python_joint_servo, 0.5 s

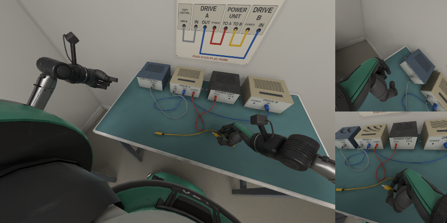R joints 40 69 -63 135 48 -47 88, 355 -73 62, -22 63 -75, 96 -2 -29, 0, tips 18 36 106, 19 56 108, 6 45 62, -10 42 56, -22 42 51. L joints -23 43 44 129 55 -75 93, 422 419 173, 55 -58 -61, -38 -82 43, 12, tips 17 -28 106, 17 -66 108, 7 -44 74, -10 -40 66, -21 -39 60. Torso joints 258. Base. Head 22 48. Camera 118 29 500, 53 25 -81, 37 -93 -4
right.servo_j([0.698, 1.201, -1.095, 2.361, 0.830, -0.813, 1.531])
right.gripper.move(0.000)
right.move_thumb(0.018, 0.036, 0.106)
right.move_index(0.019, 0.056, 0.108)
right.move_middle(0.006, 0.045, 0.062)
right.move_ring(-0.010, 0.042, 0.056)
right.move_little(-0.022, 0.042, 0.051)
left.servo_j([-0.396, 0.757, 0.759, 2.259, 0.968, -1.314, 1.632])
left.gripper.move(0.012)
left.move_thumb(0.017, -0.028, 0.106)
left.move_index(0.017, -0.066, 0.108)
left.move_middle(0.007, -0.044, 0.074)
left.move_ring(-0.010, -0.040, 0.066)
left.move_little(-0.021, -0.039, 0.060)
torso.move(0.258)
base.move(0.000, 0.000, 0.000)
head.move(0.384, 0.839)

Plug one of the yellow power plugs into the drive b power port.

right.servo_j([0.666, 1.246, -0.993, 2.253, 0.701, -0.876, 1.870])
right.move_thumb(0.019, 0.045, 0.101)
right.move_index(0.021, 0.047, 0.103)
right.move_middle(0.006, 0.045, 0.063)
right.move_ring(-0.010, 0.043, 0.056)
right.move_little(-0.021, 0.041, 0.051)
left.servo_j([-0.395, 0.758, 0.759, 2.258, 0.967, -1.315, 1.633])
left.move_index(0.018, -0.065, 0.108)
left.move_little(-0.022, -0.039, 0.059)
